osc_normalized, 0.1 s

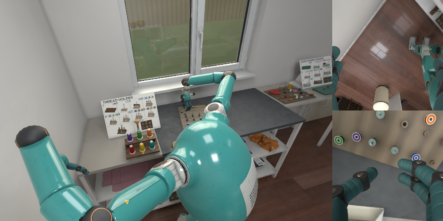R 401 -471 130, 0 1 -100, -90 44 0, 28, tips 0 -23 145, 12 22 147, -12 22 147. L 315 484 358, 0 0 -100, 0 -100 0, 126, tips 0 75 145, 12 -74 147, -12 -74 147. Base. Camera -195 528 892, 52 -65 -56, -80 -60 -6

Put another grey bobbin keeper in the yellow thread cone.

[-0.038, -0.129, -0.085, 0.005, 0.001, -0.048, 0.55, 0.000, 0.000, 0.000, 0.000, 0.000, 0.000, 0.000, 0.000, 0.000, 0.000, 0.000, 0.000, 0.000, 0.000, 0.000, -1.00, 0.000, 0.000, 0.000, 0.000, 0.000, 0.000, 0.000, 0.000, 0.000, 0.000, 0.000, 0.000]
